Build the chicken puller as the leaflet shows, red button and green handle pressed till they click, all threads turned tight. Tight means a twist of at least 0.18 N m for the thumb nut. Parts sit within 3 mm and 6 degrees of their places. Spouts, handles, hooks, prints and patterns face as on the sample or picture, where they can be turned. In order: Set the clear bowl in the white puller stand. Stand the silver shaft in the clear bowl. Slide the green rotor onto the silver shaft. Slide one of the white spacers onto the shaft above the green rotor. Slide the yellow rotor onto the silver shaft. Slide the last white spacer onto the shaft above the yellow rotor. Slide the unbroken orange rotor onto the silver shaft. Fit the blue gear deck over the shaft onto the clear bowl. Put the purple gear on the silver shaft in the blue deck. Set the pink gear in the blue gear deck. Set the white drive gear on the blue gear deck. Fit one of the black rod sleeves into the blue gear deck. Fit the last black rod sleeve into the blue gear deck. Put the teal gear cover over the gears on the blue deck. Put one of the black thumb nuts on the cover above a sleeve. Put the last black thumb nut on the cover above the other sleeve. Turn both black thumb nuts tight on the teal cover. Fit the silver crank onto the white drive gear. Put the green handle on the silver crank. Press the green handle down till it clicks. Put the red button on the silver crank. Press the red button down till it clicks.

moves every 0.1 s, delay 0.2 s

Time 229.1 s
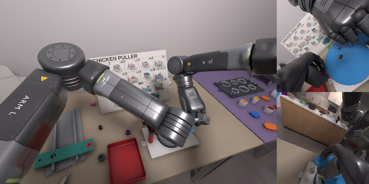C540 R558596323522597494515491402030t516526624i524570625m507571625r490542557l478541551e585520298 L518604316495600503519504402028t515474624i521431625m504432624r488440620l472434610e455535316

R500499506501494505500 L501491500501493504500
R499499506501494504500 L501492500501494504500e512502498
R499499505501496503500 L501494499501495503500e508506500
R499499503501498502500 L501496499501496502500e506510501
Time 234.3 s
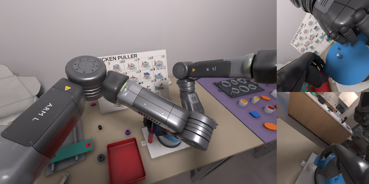C540 R558607327501600497527497404030t516525624i524570625m506570625r490543556l478542550e589527299 L519607316474596504528511405028t515474624i521431625m504432625r488440620l472434610e467543315

hold
hold
R498499499
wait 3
Rt501508498i500497499m500496499 Lt504481494i499513496m500504499
R498498499t499500500i500499500m500499500 L499499500t501500500i500501500m500501500
Rt500499500i500501500m500501500 Lt500501500i500499500m500499500r500499500l500499500
Rt500499500i500502500m500502500 L499499499500500500500t501501500i500498500m500498500r500498500l500498500
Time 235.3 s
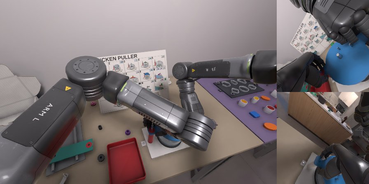C540 R558607328501600497527497404030t516525624i524570625m506570625r490543556l478542550e589527299 L519607316474596504528511405028t515474624i522431625m504432624r488440620l472434610e467543315

Rt500499500i500503500m500503500 Lt501501500i500498500m500497501r500497500l500497500
Rt500498500i500503500m500503500 Lt501502500i500498500m500496501r500496500l500496500
Rt500497500m500503500 Lt500507500i500494500m500491501r500488501l500489500
Rt500496500i500502500r500498504l500499503 Lt500506500i499495500m501490500r500488501
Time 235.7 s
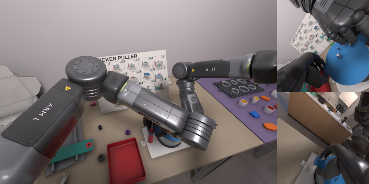C540 R558607328501600497527497404035t516523624i524572625m506573626r490543556l478542550e589527299 L519607316474596504528511405033t515477624i522428626m503431624r488438620l472432610e467543315

Rr500499504 Lt500503500i499498500m501495500
Rr500498507l501498506 Li500501500m500501500
R499490499r500500504l501499503 L499490499m500504500r499498500l501500500
R499474499r500500503 L499474499e497482498
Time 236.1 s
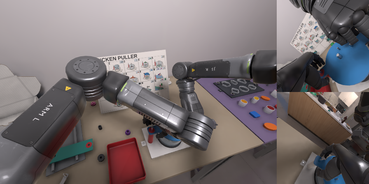C540 R558607328501600497527497404042t516519624i524575625m506575626r490542559l478541553e589527299 L519607316474596504529511405045t515482624i521423626m504421625r488425621l472422610e467543315

R499461499r500500502l500500502 L499461499m500501500e496469496
R499457498r500500502 L498457498e494463494
R499467498r500500502 L498467498e496472494
R499483499t499500500l501500502 L499483499
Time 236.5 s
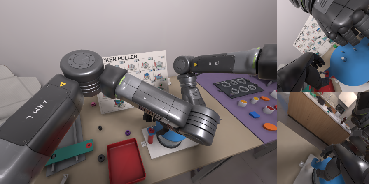C540 R558599328501600497527497404042t516519624i524575625m506575626r490541563l478540556e590523297 L519598316474596504529511405043t515482624i521424626m504425625r487424621l473422610e466537314

Rr500499501
R499500500r500499501 L499500500
hold
Lt500501500i500499500
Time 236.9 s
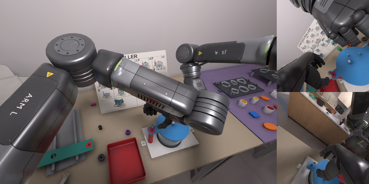C540 R558590328501600497527497404042t515518624i524575625m506575626r490541565l479539559e590519295 L519590316474596504529511405043t515482624i521424626m504425625r487424621l473422610e465529313

Lt500507501i500492501m500495501r500506498l500502500
Lt500518502i501482501m501485502r501521488l502516496
Lt500525500i502475499m502476501r502533468l506534481
Lt500522497m502475499r503529454l506536460
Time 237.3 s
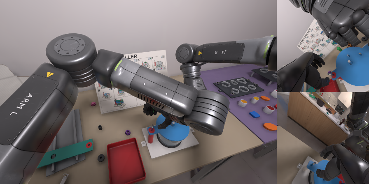C540 R558590328501600497527497404042t515518624i524575625m506575626r490540566l479539559e590519295 L518590316474596504529511405046t515484624i522422626m504424625r487425621l473422610e465529313

Lt500513497i501488497r501513462l502521457
Lr501502478l500504474
L499499499l500498490
Ll501499497
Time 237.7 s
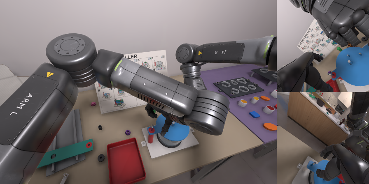C540 R558590328501600497527497404042t515518624i524575625m506575626r490540566l479539559e590519295 L518590316474596504529511405096t515510623i523397625m506396626r490461575l478463572e465529313

Lr500500498l501500497
hold
hold
hold
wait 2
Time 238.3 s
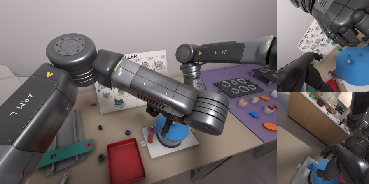C540 R558590328501600497527497404042t515518624i524575625m506575626r490540566l479539559e590519295 L519590316474596504529511405096t515512623i524394624m506394625r490460566l479461560e465529313

R499494499500494500500 L496502500500503499500t500496501i500503501m500501500
R499489499500485500500 L492506502500507498500t500489502i500511502m500506500
R499486499500474500500 L481516505500517497500t500484501i500516501m500512500e470491503
R500487500500465499500 L472524508500527495500t500487500i500513500m500512500e450490504
R501488500500460499500 L467525508498534494500t500490500i500510500m500512500
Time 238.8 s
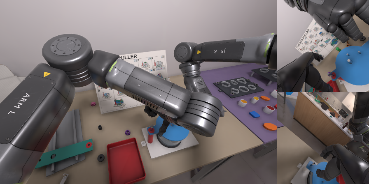C540 R558587328501600497540497409042t515518624i524575625m506575626r490540566l479539559e589518295 L517592317476597505522511403090t515505624i523402626m506398625r490460566l479461560e462530314

R502489500499459499500 L468524507497537493500t500490500i500511500m500512500e420517502
R504491501500460500500 L470523508497537494500t500486500i500512500m500512500e416523494
R506494502500459500500e509489488 L471524508496537494500t500488500i500511500m500512500e413524483
R508495502500459500500 L471524508495537495500t500490500i500510500m500512500e416520473
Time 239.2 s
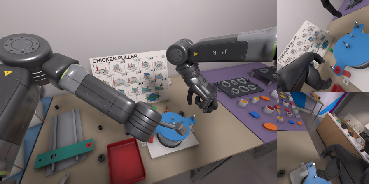C540 R560583328504600498583496445042t515518624i524575625m506575626r490540566l479539559e589513293 L505603320489599512474508404059t515490625i523418626m506414625r490460566l479461560e437530315

R508497501500459499500 L471524509495537495500t500498500i500505500m500507500e428516467
R508499501500459499500 L472527510495534496500t500498500i500504500m500505500e448509470
R508499502500459500500 L475527510495529497500t500500499i500501500m500501500
R509501502499459500500 L484523507497518498500t500494499i500504499m500503499r500500499l500500499
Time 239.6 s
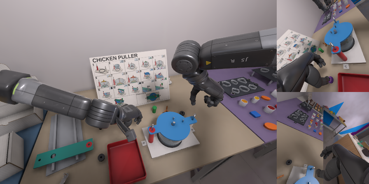C540 R563581329505600501600495502042t515518624i524575625m506575626r490540566l479539559e595510287 L493613324501600507428506431038t515480625i523428625m506426625r490460566l479461560e404538305

R509501502500460500500 L494514504499508499500t500501500i500501500m500501500r500500501
R509502501500459500500 L500509500500503500500t500495499i500503499m500503499r500500499
R509503501500459500500e536514469 L501504499500501500500t500500501i500499500m500501500r500500501
R508503501501460500500e536517466 Lt500495500i500502500m500502500r500500499
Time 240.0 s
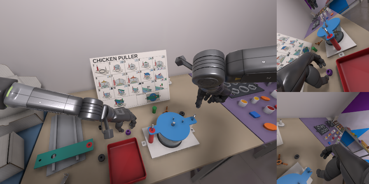C540 R566582331504600502581496558042t515518624i524575625m506575626r490540566l479539559e607511279 L487622326504600503414505448033t515477624i523431625m506429625r490460566l479461559e396539300

R508503501501460500500 Lt501490498i500504499m500504499r500500498l500500498
R509504502500460500500e537536464 L500499500t500501500i500499500m500499500r500500501l500500501
R510505503500460499500e532539466 Lr500500501
R510504503501468500500e522530472 Li500496501
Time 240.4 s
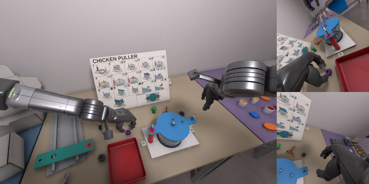C540 R569584332502600504534495594042t515518624i524575625m506575626r490540566l479539559e623519265 L487623326505600503414505449022t516470623i523434624m506432624r490460565l478461558e396540300

R508502502501476500500e513517479 Lm500499501
R504501501500487500500e506507489
Re502503497
hold
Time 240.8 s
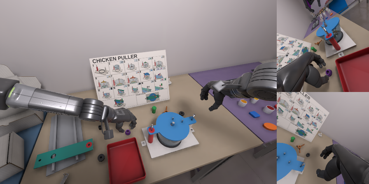C540 R573586334500600505492495600042t515518624i524575625m506575626r490540566l479539559e632531253 L487623327504600503414505449032t515476624i523430625m506429625r490460566l478461560e395540300

hold
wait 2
L500499499
hold
hold
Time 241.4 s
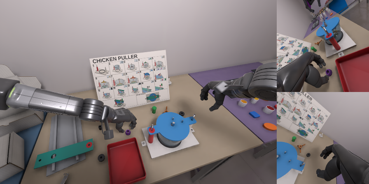C540 R573586334500600505491495599042t515518624i524575625m506575626r490540566l479539559e633532253 L487623327504600503414505449032t515476624i523430625m506429626r490460566l478461560e396540300

R500500499
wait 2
L500506500
L500512500
L500513499
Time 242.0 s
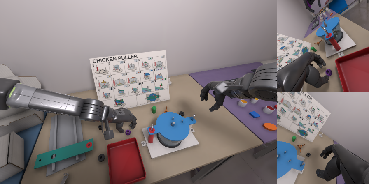C540 R573586334500600505491495599042t515518624i524575625m506575626r490540566l479539559e633532252 L488623326504600503414505449032t515476624i523430625m506429626r490460566l478461560e396540300

L499509499
L499506499
L499503499
hold
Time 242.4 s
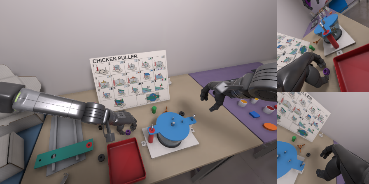C540 R573586334500600505491495599042t515518624i524575625m506575626r490540566l479539559e633532252 L488628326504600503414505449032t515476624i523430625m506429626r490460566l478461560e396544301

L499500500
Lt500497500i500502500m500503500
Lt500495500i500508500m500506500
Lt500495500i500505500
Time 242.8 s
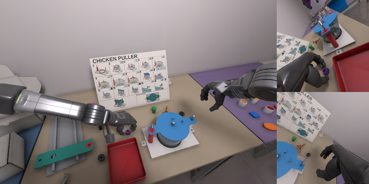C540 R573586334500600505491495599042t515518624i524575625m506575626r490540566l479539559e633532252 L488629327504600503414505449032t515476624i523430625m506429626r490460566l478461560e396545301

L500499499t500496500i500505500m500506500
Lt500496500i500504500m500505500
Lt500496500
Lt500499500i500501500
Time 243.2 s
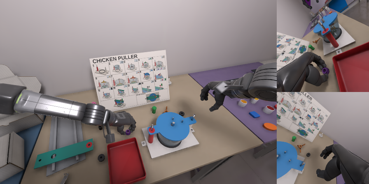C540 R573586334500600505491495599042t515518624i524575625m506575626r490540566l479539559e633532252 L488629327504600503414505449020t515471624i523436625m506436626r490460566l478461560e396545301

Lt501493498i500503499m500504498r500500499l501500498
Lt501487496i499507498m500507497r500500497l501500497
Lt501484494i499508497m500508496
Lt501485495r500500497l501500497
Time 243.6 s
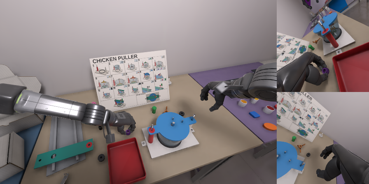C540 R573586334500600505491495599042t515518624i524575625m506575626r490540566l479539559e633532252 L488629326504600503414505449014t515468624i524439625m506439625r490460565l479461559e396545301

Li499508497m500509496r500500497
Ll501500498
Lr500500497l500500498
hold
